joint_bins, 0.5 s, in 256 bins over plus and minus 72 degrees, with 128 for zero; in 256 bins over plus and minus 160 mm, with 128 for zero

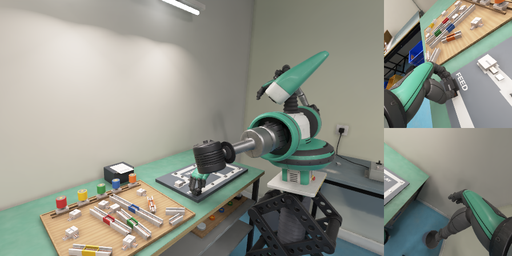R joints 131 88 -63 111 -81 112 -156, 327 -400 1266, 0 1 -100, 100 0 0, 96, tips 15 -12 123, 21 106 124, 4 106 125, -13 107 122, -28 104 102. L joints 75 75 -89 137 55 -111 154, 331 314 858, 4 -5 -100, 2 -100 5, 24, tips 14 -27 124, 24 -66 125, 6 -66 125, -11 -43 56, -22 -42 51. Torso joints 239. Base. Camera -229 1015 1351, 64 -74 -21, -75 -66 3

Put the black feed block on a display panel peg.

128 127 128 128 128 128 128 255 128 128 128 128 128 128 128 128 128 128 128 128 128 128 128 125 127 127 126 125 131 128 23 129 120 123 127 132 126 128 131 126 128 128 128 128 128 128 127 128 128 128
